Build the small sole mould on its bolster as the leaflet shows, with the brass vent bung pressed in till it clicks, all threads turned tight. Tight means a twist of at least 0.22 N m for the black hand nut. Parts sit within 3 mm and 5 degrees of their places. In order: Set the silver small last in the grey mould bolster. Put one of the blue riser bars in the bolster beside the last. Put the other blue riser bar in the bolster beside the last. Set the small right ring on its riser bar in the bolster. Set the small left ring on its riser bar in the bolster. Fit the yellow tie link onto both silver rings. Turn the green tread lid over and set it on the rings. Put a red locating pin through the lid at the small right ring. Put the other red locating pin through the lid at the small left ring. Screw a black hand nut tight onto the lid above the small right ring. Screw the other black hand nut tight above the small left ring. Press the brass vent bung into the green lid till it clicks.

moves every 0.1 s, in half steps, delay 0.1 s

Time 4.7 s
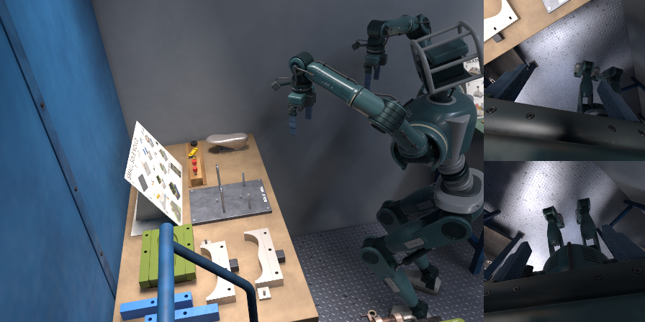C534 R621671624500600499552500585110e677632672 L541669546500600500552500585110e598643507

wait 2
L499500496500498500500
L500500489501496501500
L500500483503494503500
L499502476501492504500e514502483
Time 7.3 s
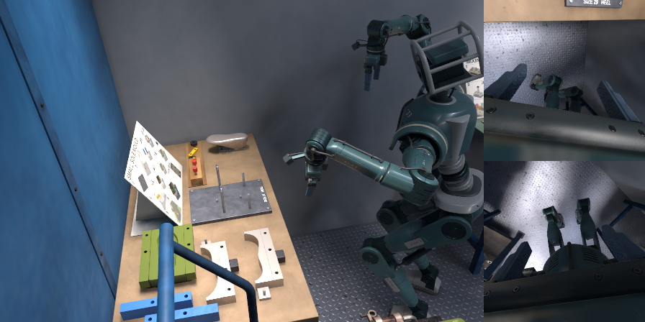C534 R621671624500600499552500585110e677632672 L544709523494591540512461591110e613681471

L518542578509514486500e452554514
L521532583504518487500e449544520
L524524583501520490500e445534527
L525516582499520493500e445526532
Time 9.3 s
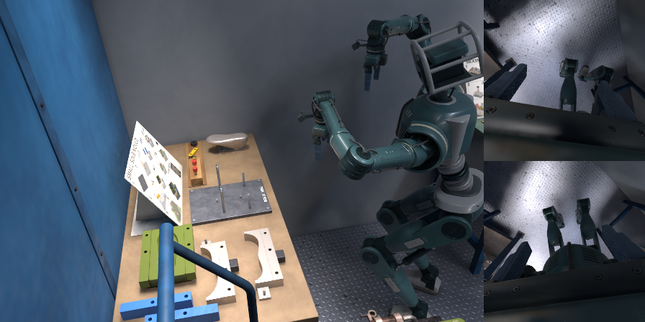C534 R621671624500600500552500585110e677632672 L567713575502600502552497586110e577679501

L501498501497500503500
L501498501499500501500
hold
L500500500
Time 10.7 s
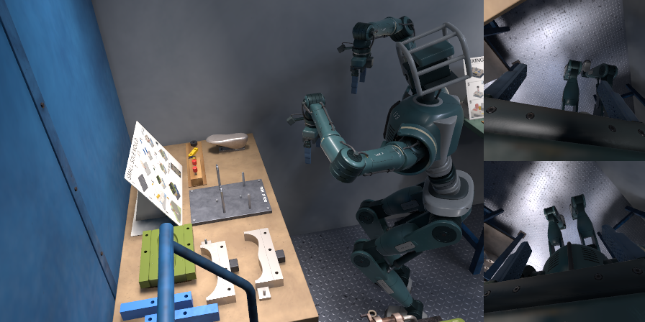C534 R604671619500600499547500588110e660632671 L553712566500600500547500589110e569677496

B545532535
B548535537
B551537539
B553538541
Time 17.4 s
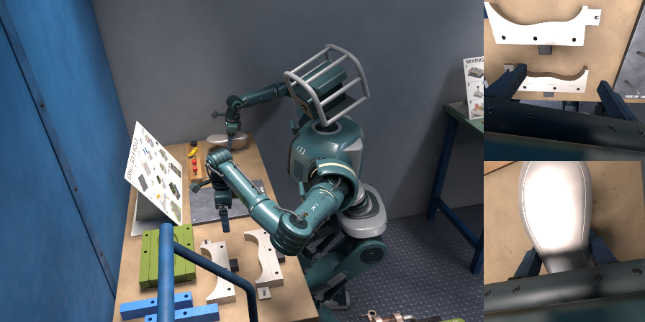C534 R468751658478598499493500600062e551694685 L476713486500600500504500600110e520677428

R500500500500500500490
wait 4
R500482500
R500464497
R494432477
R494408455
R493400431499498501500
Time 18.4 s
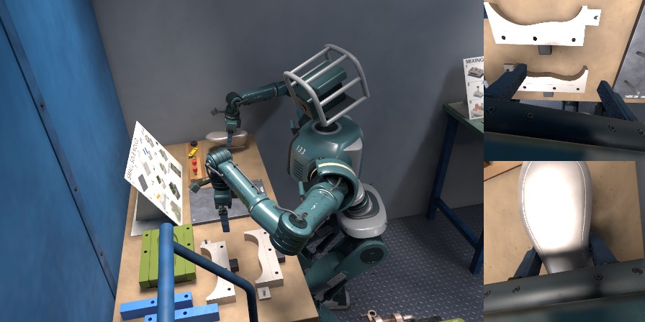C534 R468745657479598498493500600062e550693685 L476712486500600500504500600110e520677428

R494404412499496501500
R499414400501496501500
R503422393e448438473
R507432388500498500500e446434466
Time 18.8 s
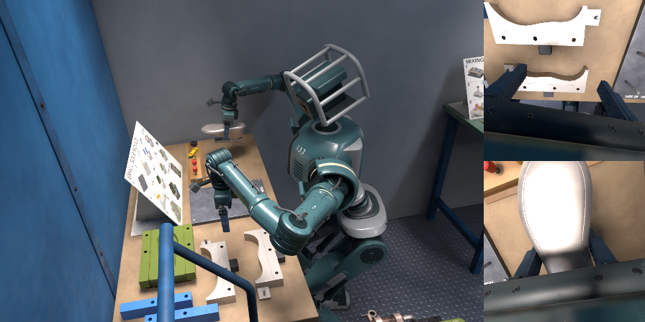C534 R467725639478598498491500600062e540684682 L476712486500600500504500600110e520677428

R509438387500496500500e445436459
R510446383e443438452
R510454380499498501500e442438442
R510460377499498501500e442438433
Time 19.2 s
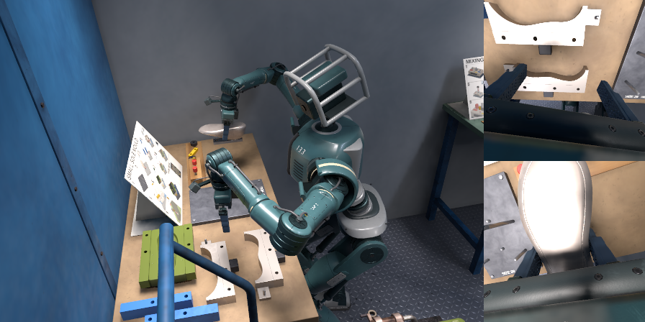C534 R468713614478598498490500599062e528670673 L476713486500600500504500600110e520677428

R509468376499496501500e442442422
R506478373e442446414
R504486371500498500500e444454407
R497498373499496501500e445466400
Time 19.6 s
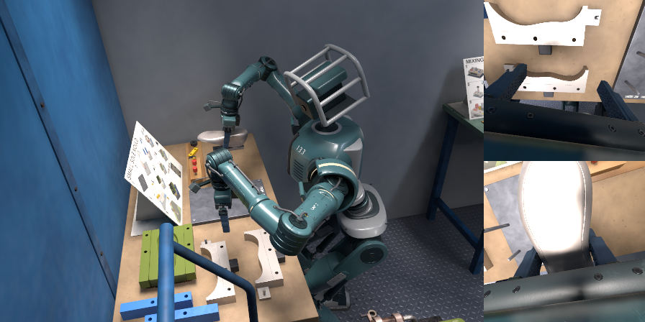C534 R470707587478598497488500599062e515657656 L476713486500600500504500600110e520677428

R492514378499496501500e448480400
R485534402e452496415
R483550432499498501500e460510438
R487564467e472520469
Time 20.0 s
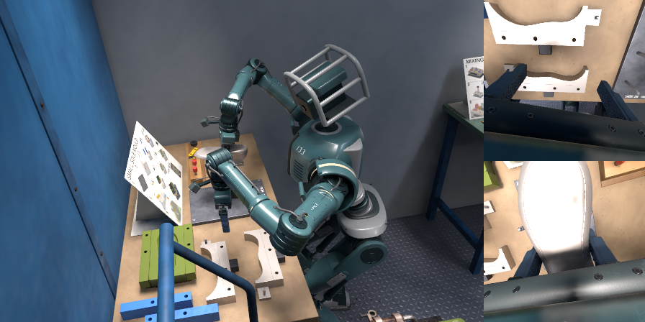C534 R469711562478598497486499599062e504652635 L476712486500600500504500600110e520677428

R493570490e477524489
R496572501e482526496
R497572503e482526496
R500568503e482526493
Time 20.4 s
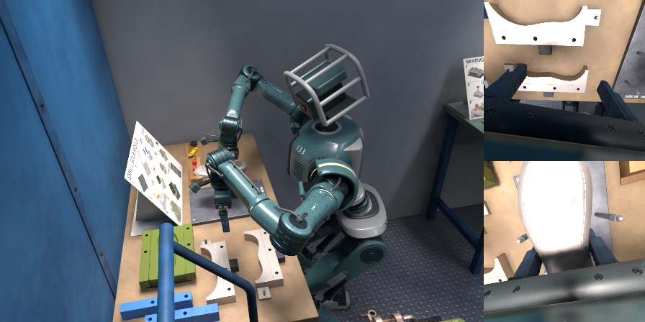C534 R468727557478597497485500599062e498657631 L476713486500600500504500600110e520677428

R500558500e484522493
R501532501e492512494
R501506501e499502499
Re501498499
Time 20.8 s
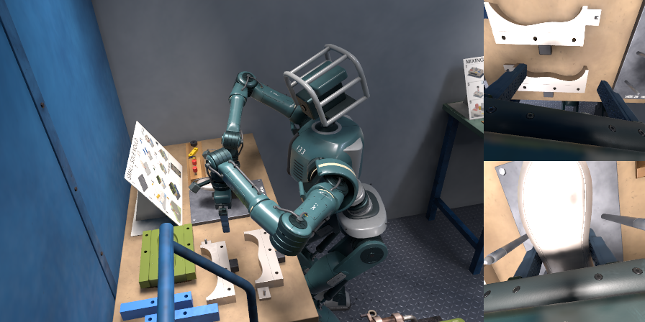C534 R468740557478597497485500599062e495662629 L476713486500600500504500600110e520677428

hold
hold
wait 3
R501492501
hold
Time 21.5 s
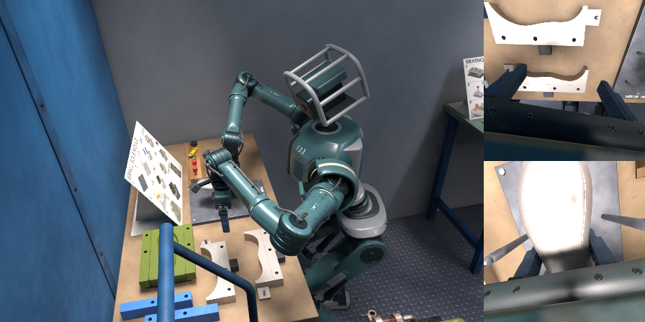C534 R468740557478597497485500599062e495662629 L476713486500600500504500600110e520677428

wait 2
R501496499
R503500500501500499500
R503504503
R503506503
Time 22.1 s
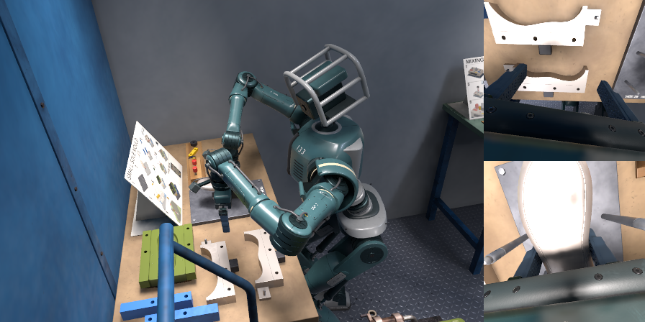C534 R468741558478598497485500599062e494663629 L476713486500600500504500600110e520677428

R503504500
R503504500
R500504500
R500506500
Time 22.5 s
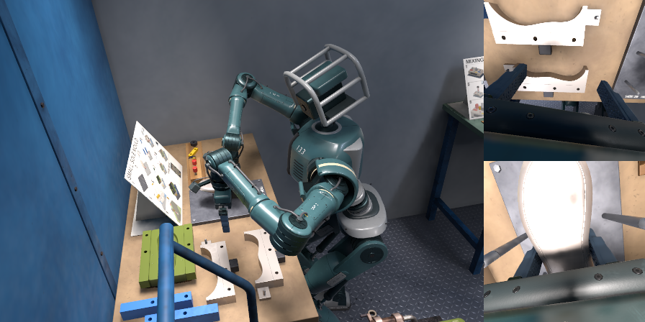C534 R468743558478598497485500599062e494664629 L476713486500600500504500600110e520677428

R500504500
R503504500
R503504500
R500506500
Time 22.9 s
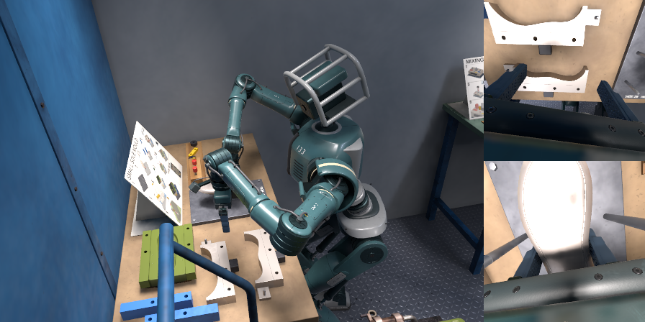C534 R468745558478598497485500599062e493665629 L476713486500600500504500600110e520677428

R500504500
R501504501
R501502501
hold
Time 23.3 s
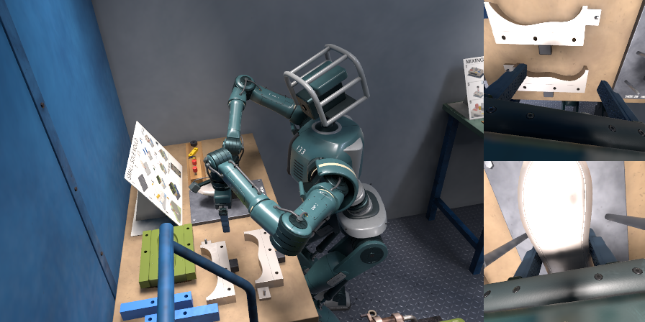C534 R468747558478598497485500599062e493666629 L476712486500600500504500600110e520677428

hold
R500494500
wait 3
R500500500500500500515
hold
hold
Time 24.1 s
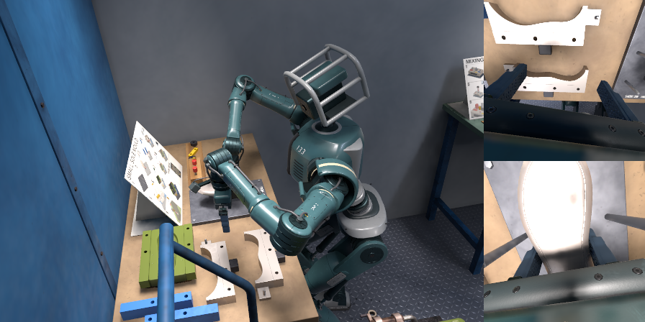C534 R468747558478598497485500599064e493666629 L476712486500600500504500600110e520677428

hold
R500496500 L493496496500498500491
R503484500 L476486487500496497500
R503464500 L456480473499494496481
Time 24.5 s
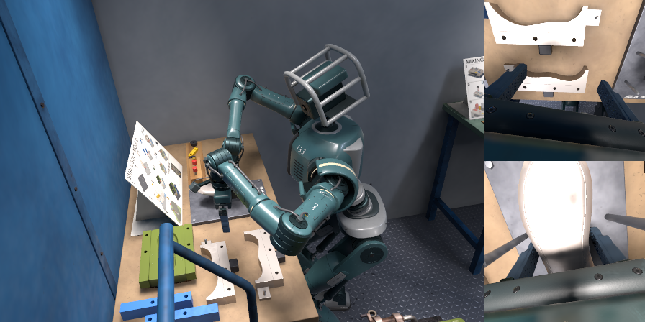C534 R468746558478598497485500599077e493666629 L475712486500600500503500600108e520677428

R501440501 L438484446499494496500
R500418500 L429496421500494497489
R501408501 L429508407500492497500
R507408516500502497500e531462520 L434516402500492497492e493506501
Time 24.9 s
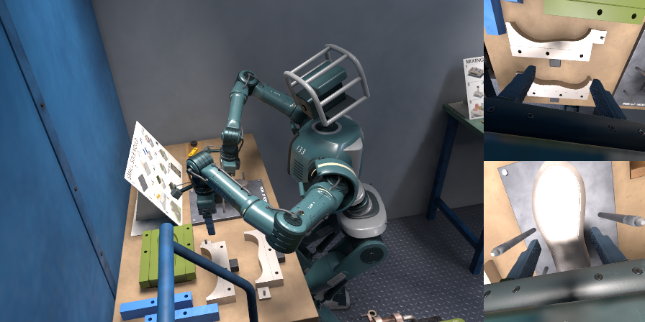C534 R468734558478598497485500599077e496661631 L463709475503600500499500600081e518677430

R523416545500502494500 L434524402499494499500e490506504
R535426569501502493500 L438532401499494499492e484510507
R544438586501504490500 L439540402497494497500e479510513
R547446595503504489500 L442548402497494497492
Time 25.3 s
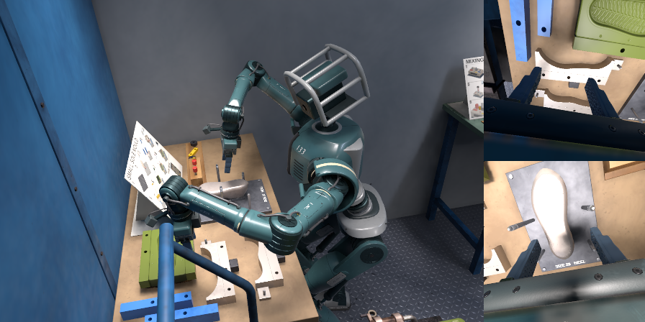C534 R473716567481598497486500599077e505654640 L449714454506600501493499600065e515679430

R549454600503504489500 L446558407499494499500
R551462602501504490500 L452568415499494499500
R552468603501504490500e569524578 L460576426499494499500
R554474605503502489500e571530571 L470580442499496499500
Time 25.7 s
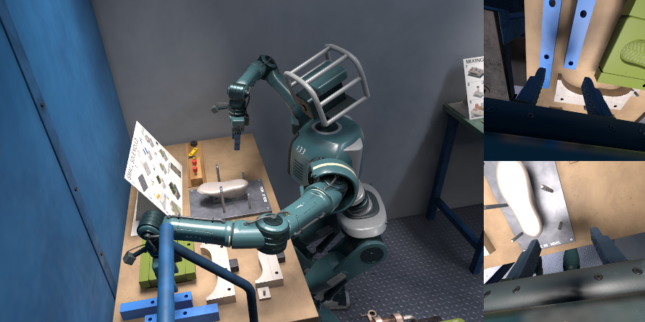C534 R483705588488599498489500599077e518657658 L438726434509600501489500599057e507683435

R552478603503504489500e569538564 L479576459499496499500
R547486595503504489500e562542554 L486560475
R539494576503504489500e548536540 L494530489499498501500
R528498551501502490500 L499508496
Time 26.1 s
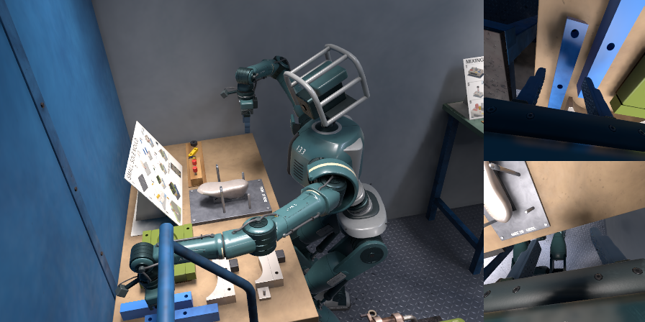C534 R494700609496600499492500600077e533665673 L433741425511599501486500599057e501689440

R514500525
hold
hold
hold
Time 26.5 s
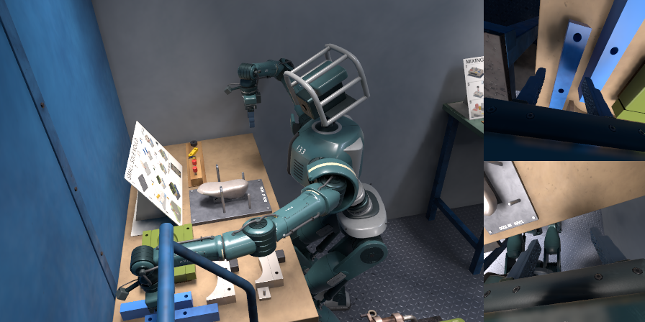C534 R498699616500600499492500600077e537668676 L433742424510599501485501599057e501690440

hold
hold
R497502500
hold
hold
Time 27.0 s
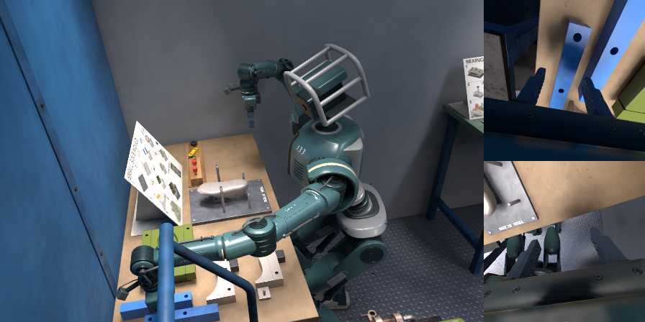C534 R497700616500600500492500600077e537668676 L433742424510599501485501599057e501690440

hold
L497516503500500500494
L496534504500502500491
L497542503
L499540501
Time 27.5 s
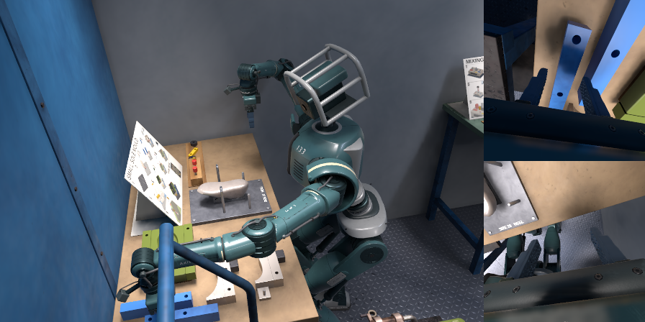C534 R497700616500600500492500600077e537668676 L432746425510599501486501599048e500691440

L500532500
L500522500
L500510500
hold
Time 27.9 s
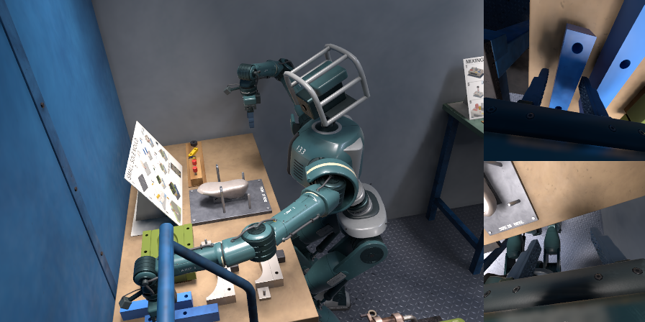C534 R497700616500600500492500600077e537668676 L432753425510599501486501599048e500695440

L500500500
L500500500500500500460
L500500500500500500460
L500500500500500500460
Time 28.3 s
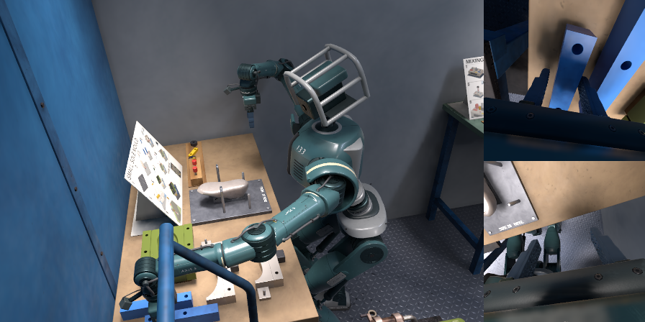C534 R497700616500600500492500600077e537668676 L432753425510599501486501599041e500695440

L500500500500500500464
hold
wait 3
L500484500
L501466504500502500500
